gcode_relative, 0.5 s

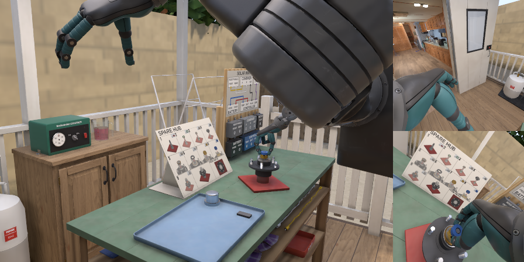R 625 -391 1024, -1 0 -100, 98 22 -1, 26, tips 15 26 124, 25 66 126, 7 68 126, -10 41 58. L 336 520 1424, 48 -5 -88, -18 -98 -5, 96, tips 15 12 123, 21 -106 124, 4 -106 125, -13 -107 122. Base. Camera -222 785 1421, 73 -65 -21, -67 -75 2

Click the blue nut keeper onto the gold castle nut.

T1 G91 G1 X0.0 Y0.0 Z0.0 A0.0 B0.0 C0.0 S65.1
T1 M100 (thumb) -0.6 -22.5 0.6
T1 M100 (index) -0.4 24.8 -0.4
T1 M100 (middle) 0.0 21.7 0.6
T1 M100 (ring) 0.0 0.1 5.2
